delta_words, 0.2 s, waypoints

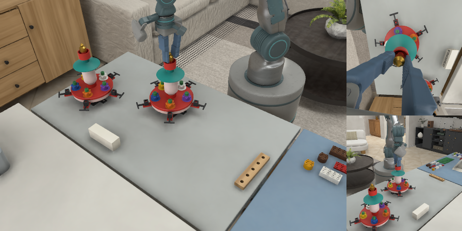R -43 642 1036, 0 100 -1, -79 0 -61, 24. Base. Camera 1640, -2 67 74, 100 3 0

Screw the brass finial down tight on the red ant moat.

R left 2 away 4 cw 29 close 24 B500500500
